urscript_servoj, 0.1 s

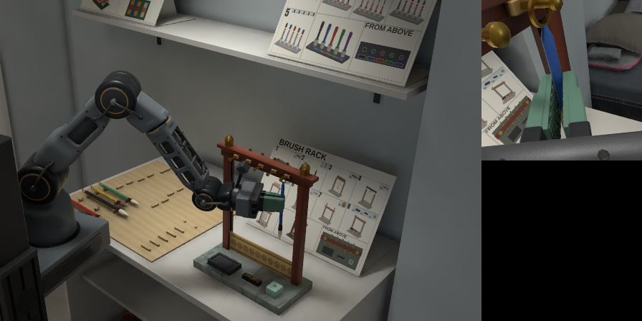R joints 67 36 111 13 -57 -7, 270 -576 268, 21 -98 -1, -98 -21 0, 7. Torso joints 496. Base. Camera -915 -1003 986, 82 37 -43, 42 -91 2
servoj([1.1609, 0.6323, 1.9336, 0.2321, -1.0017, -0.1246])
rq_move(235)
set_torso([0.496])
set_base([0.000, 0.000, 0.0000])

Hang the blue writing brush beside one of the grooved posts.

servoj([1.1609, 0.6305, 1.9335, 0.2326, -0.9999, -0.1251])
rq_move(206)
set_base([0.000, 0.000, 0.0001])
